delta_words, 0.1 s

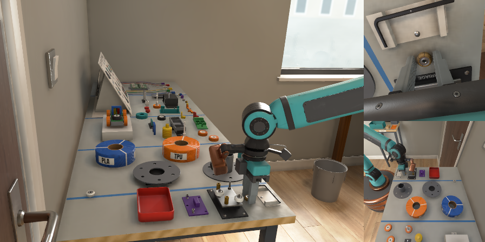R 208 480 770, 0 100 0, 21 0 -98, 28. Base. Camera 494, 1 32 95, 100 -4 0

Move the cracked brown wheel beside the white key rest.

R right 0 tipaway 0 open 6
